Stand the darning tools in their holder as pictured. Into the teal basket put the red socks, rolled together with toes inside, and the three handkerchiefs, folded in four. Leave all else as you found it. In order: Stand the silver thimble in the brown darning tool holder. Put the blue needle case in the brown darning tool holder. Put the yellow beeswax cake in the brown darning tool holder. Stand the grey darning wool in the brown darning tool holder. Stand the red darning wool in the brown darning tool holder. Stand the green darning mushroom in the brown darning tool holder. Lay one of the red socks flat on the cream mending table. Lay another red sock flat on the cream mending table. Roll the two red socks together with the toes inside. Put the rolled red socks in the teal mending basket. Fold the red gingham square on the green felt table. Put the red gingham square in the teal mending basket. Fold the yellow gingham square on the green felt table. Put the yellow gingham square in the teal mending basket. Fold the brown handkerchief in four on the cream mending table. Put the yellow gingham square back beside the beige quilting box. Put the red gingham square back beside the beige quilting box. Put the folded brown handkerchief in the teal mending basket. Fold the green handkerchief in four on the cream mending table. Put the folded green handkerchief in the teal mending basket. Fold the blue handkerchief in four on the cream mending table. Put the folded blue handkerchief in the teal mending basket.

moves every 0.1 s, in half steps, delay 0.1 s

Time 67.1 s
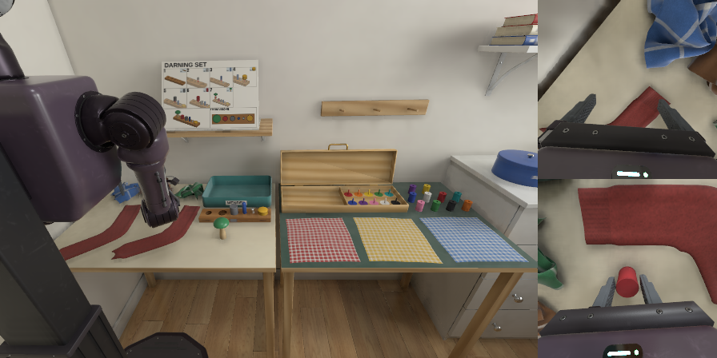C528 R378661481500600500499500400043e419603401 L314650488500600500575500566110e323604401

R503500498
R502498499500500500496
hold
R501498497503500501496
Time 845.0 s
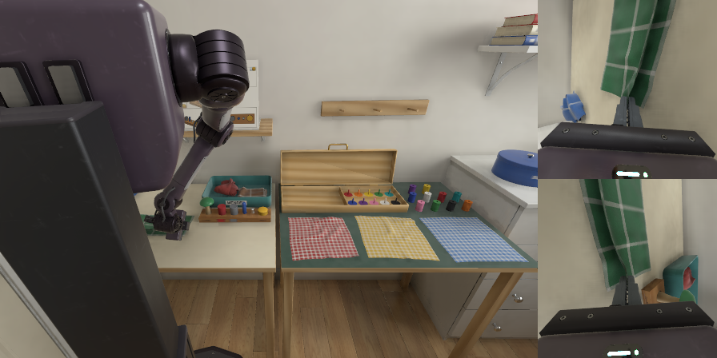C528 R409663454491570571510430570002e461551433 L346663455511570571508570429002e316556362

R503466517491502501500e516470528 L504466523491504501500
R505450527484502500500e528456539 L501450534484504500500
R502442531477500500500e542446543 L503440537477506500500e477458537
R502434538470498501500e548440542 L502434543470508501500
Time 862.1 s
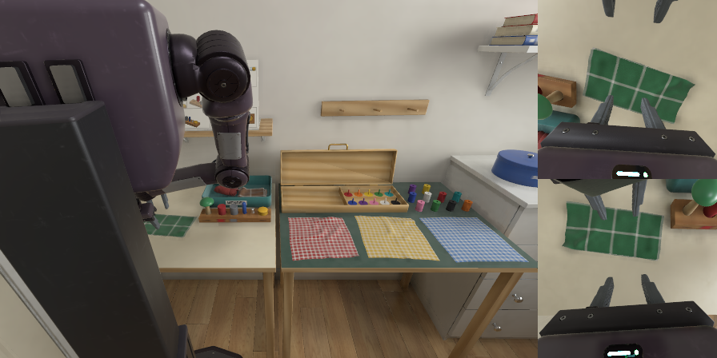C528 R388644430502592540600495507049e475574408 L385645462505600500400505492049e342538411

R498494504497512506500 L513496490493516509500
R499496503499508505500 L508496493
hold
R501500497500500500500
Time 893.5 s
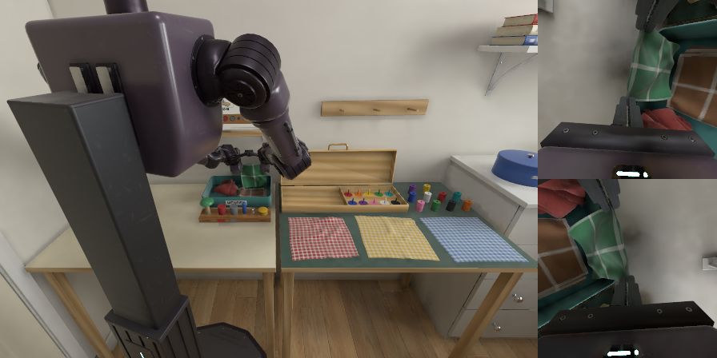C528 R492633538492563577511424564003e516569411 L462633538512563577513576436003e383570451

R500518484493500500500 L498518485493500500500
R500508468493500500500 L498510469494500501500
R500504456491498501500 L498506457491502501500
R501508451490498499500 L499506452489502502500
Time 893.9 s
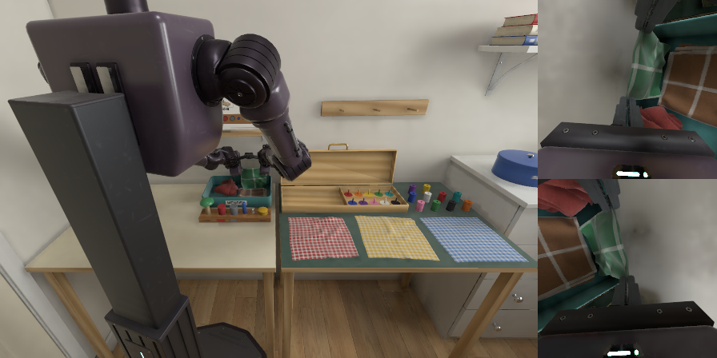C528 R492636534492567573511427568003e516569410 L462637534513567573512572432003e383571449

R501512451488498500500 L499512452488502500500
R498520453487498501500 L498520453488502500500
R500524456484498500500 L497526455484504500500
R498530457482498501500 L501528458481504500500
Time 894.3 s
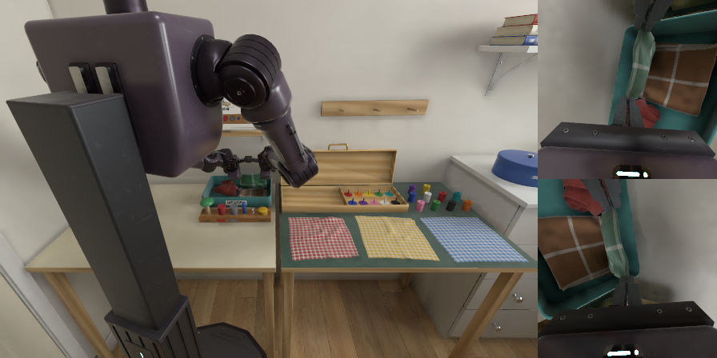C528 R492640523490574567510434575003e520571404 L462641524514573566511566425003e379573446

R499532459482498501500 L500532461481502500500
R500534461481498500500 L500534461484502500500
R501536462481498500500 L498536462484504500500
R499536466484498500500 L499536466482504501500
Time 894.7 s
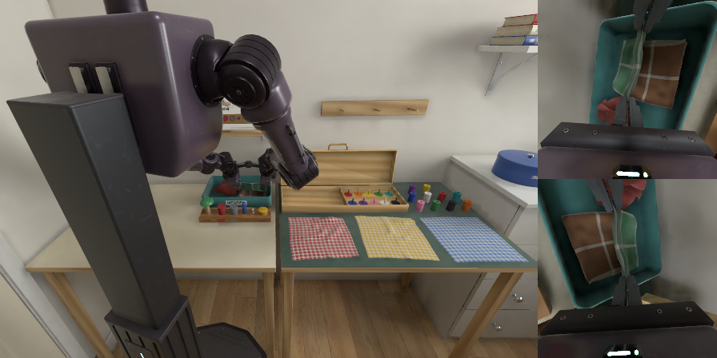C528 R492648515489582556509445583003e520572402 L462648515515582556509555417003e379575441

R499534470484498500500 L499534470484502500500
R498530473484498500500 L500530472486502499500
R498526478487498501500 L498526478486502499500
R498522480488498500500 L499522482488502500500
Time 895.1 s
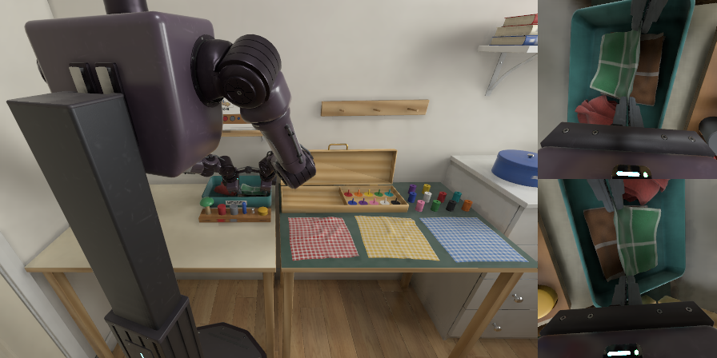C528 R492655509488588545508455589003e518572404 L462656509516588545507544411003e381577437

R498516485490498499500 L500518484491502501500
R498510489493498500500 L500512488493502500500
R500506493 L499506494
L498500497
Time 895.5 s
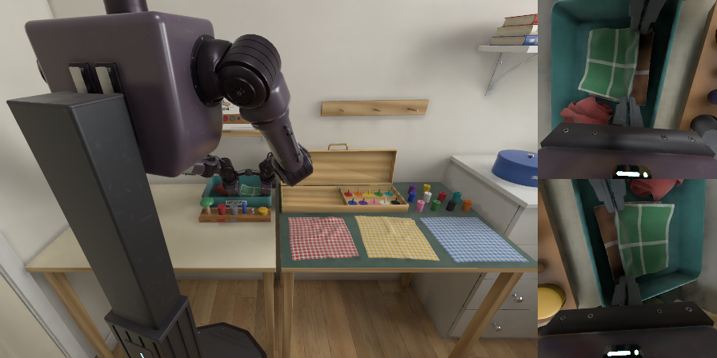C528 R492659506488591539506461592003e517571406 L462660507517591539506538408003e383578436

hold
hold
R501500497496500500514 L499498498496500500513
R501500497491500501513 L499500498493502500500
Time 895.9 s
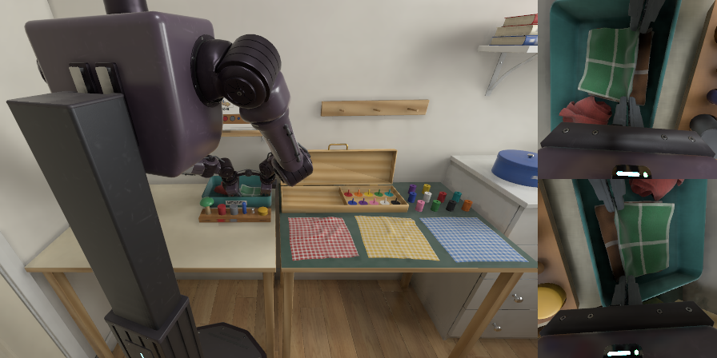C528 R492659506488591539506462592003e517571406 L462660506517591538506538408003e383578436

R499500498488498500500 L499500498488502500500
R499500494484498500500 L500500496484502500500
R499500491481498500500 L500500493482504501500
R498498489481498500500 L498500489482504501500
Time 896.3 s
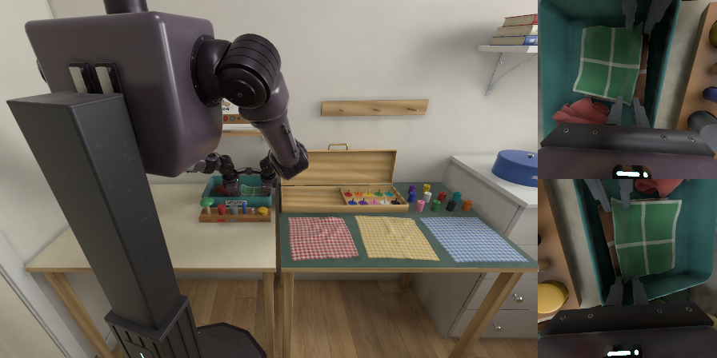C528 R493660506487595529505472596016e514569411 L462660506517594529504528404016e386578436

R497498488484498500500 L497500488484504500500
R497496488487498501500 L500496488486502499500
R500490488493498500500 L499490491
R500482493 L499486494500500500500
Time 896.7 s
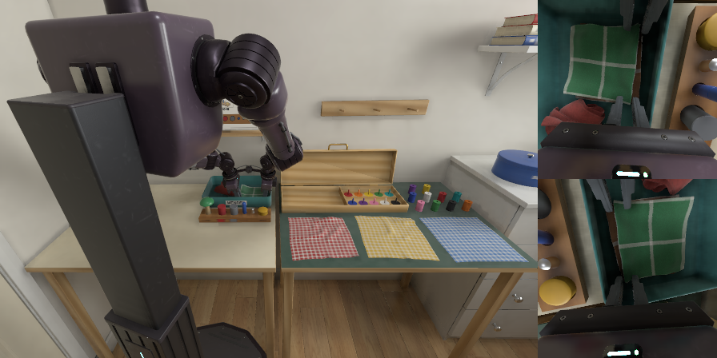C528 R492660504487597518504482598016e511565418 L462660504518597517502517402016e390578436

R501478497509502499500 L499480498510498501500
R499470505521502499500 L498472504519496500500
R501468509526504501500 L497466511525496499500
R499464514531504501500 L499462514530496499500
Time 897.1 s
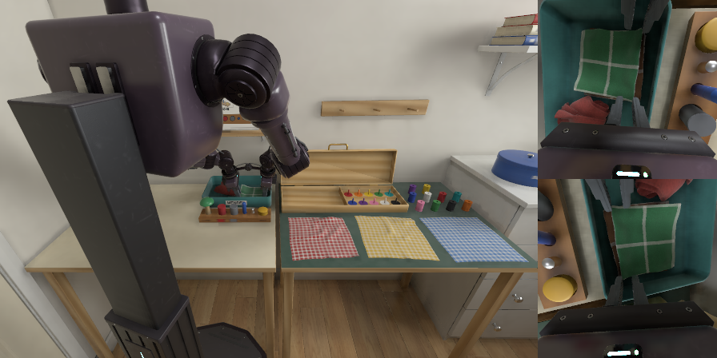C528 R492654505487595527505473596016e515568412 L462655505517595527504527404016e386578435

R499464517532504500500 L500464519532494500500
R500466519532504500500 L501468521532494500500
R500470523528504500500 L500472523528496500500
R500476523523502500500 L500476523523496500500
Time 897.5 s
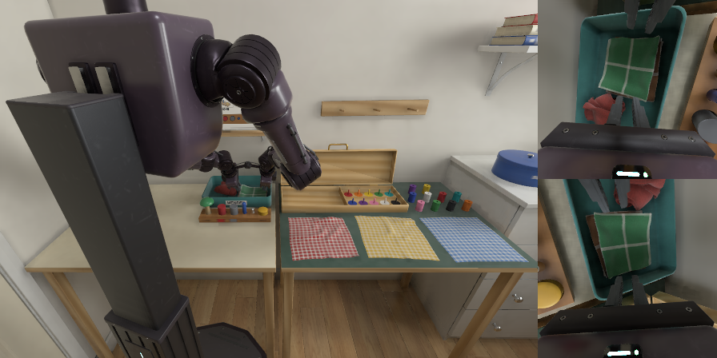C528 R492647509489586549508452587016e521571401 L462648509516586549507548413016e378577438

R499486514513502499500 L499486514513498499500
hold
hold
hold
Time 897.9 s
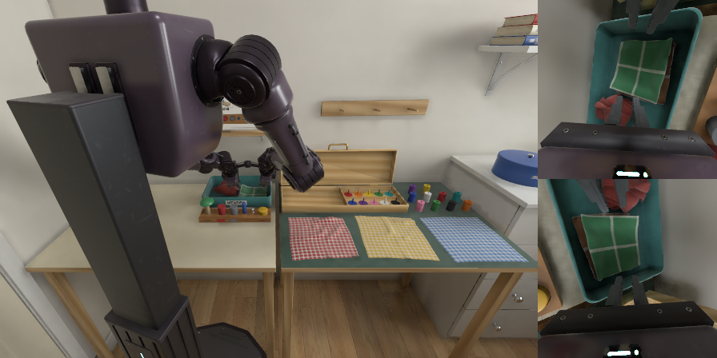C528 R492645512490582556509445583016e523572399 L462645512515582556509555417016e376575441

R497516495494500497484 L503514494495500503484
R494534490486498492500 L507530491487502505500
R493540488483498491500 L508536490481502504500
R495540487482498492500 L506538487481502504500
